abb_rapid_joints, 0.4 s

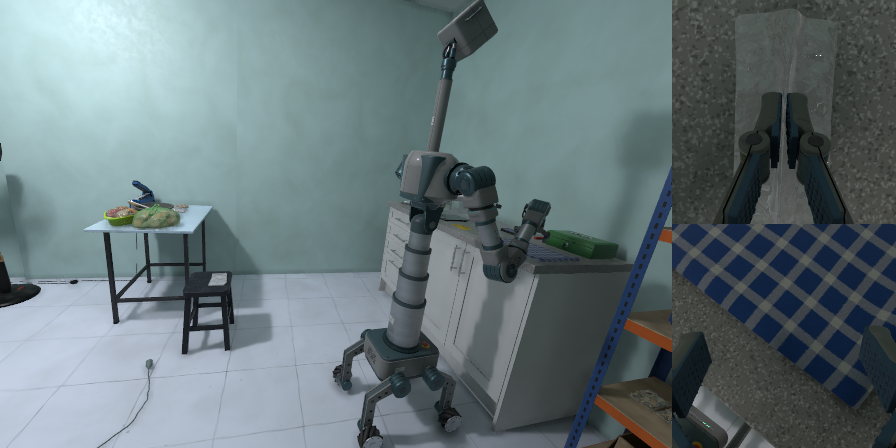R joints 17 15 -6 128 -145 96 -10, 485 -154 287, 57 42 -71, 59 -80 0, 96. L joints 63 36 -69 92 43 -76 -125, 622 181 221, 51 1 -86, 2 -100 0, 3. Torso joints 412. Base. Camera -779 -1054 584, 32 92 -25, 95 -30 9
T_ROB_R: MoveAbsJ [17.1,14.6,-6.2,127.7,-144.7,96.1,-9.7], vmax, fine, tool0;
T_ROB_R: g_MoveTo 96.0;
T_ROB_L: MoveAbsJ [62.6,35.6,-68.9,92.2,42.9,-75.7,-125.4], vmax, fine, tool0;
T_ROB_L: g_MoveTo 2.8;
Set_torso [412.4];
Set_base [0.0,0.0,0.0];

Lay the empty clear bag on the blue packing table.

T_ROB_R: MoveAbsJ [17.0,14.6,-6.2,127.9,-144.8,96.1,-9.6], vmax, fine, tool0;
T_ROB_L: MoveAbsJ [66.3,37.2,-67.0,96.0,47.3,-80.4,-127.1], vmax, fine, tool0;
T_ROB_L: g_MoveTo 4.0;
